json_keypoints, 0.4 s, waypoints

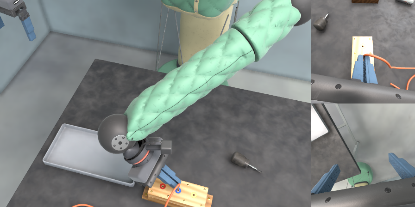R 828 -259 272, 0 0 -100, 0 -100 0, 110. L 962 313 93, -9 66 -75, 99 0 -12, 3. Camera 1267 424 824, -55 -29 -79, -46 89 -1
{"right": {"points": [827.9, -258.9, 392.4, 827.7, -193.9, 272.4, 827.6, -323.9, 272.4]}, "left": {"points": [972.8, 233.6, 182.3, 973.0, 312.9, 91.5, 950.6, 312.8, 94.2]}}

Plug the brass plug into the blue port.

{"right": {"points": [827.1, -258.4, 392.6, 827.1, -193.6, 272.5, 826.9, -323.6, 272.6]}, "left": {"points": [972.5, 232.3, 179.5, 971.3, 312.3, 89.5, 951.2, 312.2, 92.0]}}
